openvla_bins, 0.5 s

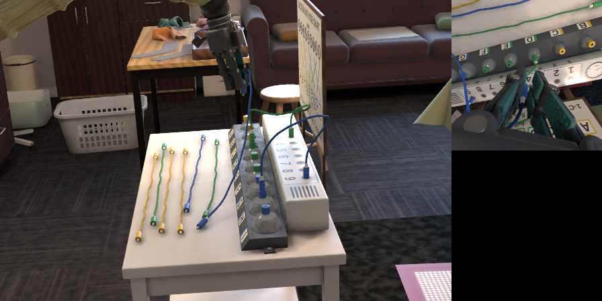R 27 -178 1911, 27 92 28, 47 -38 79, 13. Base. Camera 1515, -6 -94 -33

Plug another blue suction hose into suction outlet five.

202 153 101 109 122 114 14 128 128 128
